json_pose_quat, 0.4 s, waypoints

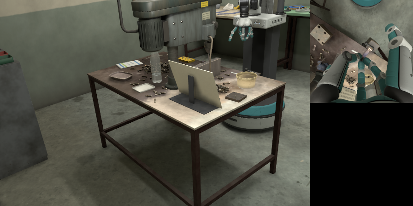R 512 264 225, 0 0 -100, 34 94 0, 7, tips 0 -11 146, 89 -29 145, 7 9 146, -6 9 146, -89 -29 145. Base. Camera 2201 1521 728, -52 -74 -42, -79 60 -9
{"arm": {"position": [0.512, 0.264, 0.225], "rotation": [0.002, 0.173, 0.985, 0.001], "gripper": 0.007, "thumb": [0.000, -0.011, 0.146], "index": [0.089, -0.029, 0.145], "middle": [0.007, 0.009, 0.146], "ring": [-0.006, 0.009, 0.146], "little": [-0.089, -0.029, 0.145]}, "base": [0.000, 0.000, 0.000]}

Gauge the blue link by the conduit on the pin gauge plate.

{"arm": {"position": [0.512, 0.263, 0.225], "rotation": [0.002, 0.173, 0.985, 0.000], "gripper": 0.000, "thumb": [0.000, -0.001, 0.140], "index": [0.090, -0.029, 0.145], "middle": [0.001, 0.001, 0.141], "ring": [-0.001, 0.002, 0.142]}, "base": [0.067, 0.079, 0.006]}
